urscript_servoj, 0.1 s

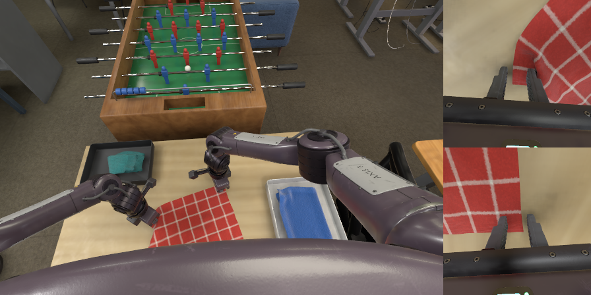R joints 55 4 -100 51 -60 -19 29, 440 -16 13, -4 -1 -100, 96 28 -4, 30. L joints 26 51 -70 91 -53 -33 76, 333 243 14, -2 -3 -100, -57 -82 4, 29. Torso joints 878. Base. Camera 124 -3 814, 52 -4 -85, -7 -100 0
servoj([0.9560, 0.0615, -1.7413, 0.8843, -1.0451, -0.3262, 0.5069]) # right
rq_move(186) # right
servoj([0.4539, 0.8904, -1.2247, 1.5902, -0.9189, -0.5803, 1.3274]) # left
rq_move(188) # left
set_torso([0.878])
set_base([0.000, 0.000, 0.0000])

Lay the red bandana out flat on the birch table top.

servoj([0.9499, 0.0469, -1.7449, 0.8537, -1.0381, -0.3182, 0.4939]) # right
rq_move(198) # right
servoj([0.4494, 0.8838, -1.2255, 1.5751, -0.9090, -0.5760, 1.3240]) # left
rq_move(199) # left
